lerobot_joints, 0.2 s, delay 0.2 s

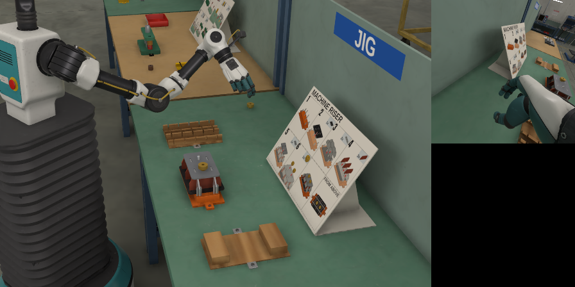R joints 54 19 70 -33 -108 96, 566 -509 161, 32 -19 -93, -44 -90 3, 38, tips 15 20 124, 23 73 126, 6 73 125, -10 40 66, -21 39 60. Torso joints 305. Base. Camera -883 -1556 960, 67 55 -50, 64 -77 1
{"j1.pos": 54.1, "j2.pos": 18.6, "j3.pos": 70.3, "j4.pos": -32.7, "j5.pos": -107.5, "j6.pos": 95.9, "grip.pos": 40, "thumb_x.pos": 14.7, "thumb_y.pos": 19.8, "thumb_z.pos": 124.4, "index_x.pos": 23.5, "index_y.pos": 72.9, "index_z.pos": 125.6, "middle_x.pos": 6.0, "middle_y.pos": 73.4, "middle_z.pos": 125.0, "ring_x.pos": -9.8, "ring_y.pos": 40.2, "ring_z.pos": 66.1, "little_x.pos": -21.1, "little_y.pos": 39.4, "little_z.pos": 59.6, "t1.pos": 304.7, "forward.pos": 0.0, "left.pos": 0.0, "turn_left.pos": 0.0}

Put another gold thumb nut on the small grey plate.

{"j1.pos": 53.7, "j2.pos": 19.0, "j3.pos": 71.4, "j4.pos": -32.3, "j5.pos": -107.9, "j6.pos": 95.7, "grip.pos": 40, "thumb_x.pos": 14.6, "thumb_y.pos": 19.8, "thumb_z.pos": 124.3, "index_x.pos": 23.6, "index_y.pos": 72.8, "index_z.pos": 125.6, "middle_x.pos": 6.5, "middle_y.pos": 74.2, "middle_z.pos": 124.9, "ring_x.pos": -9.8, "ring_y.pos": 40.0, "ring_z.pos": 66.0, "little_x.pos": -21.2, "little_y.pos": 39.4, "little_z.pos": 59.3, "t1.pos": 304.8, "forward.pos": 34.0, "left.pos": 0.8, "turn_left.pos": 5.1}
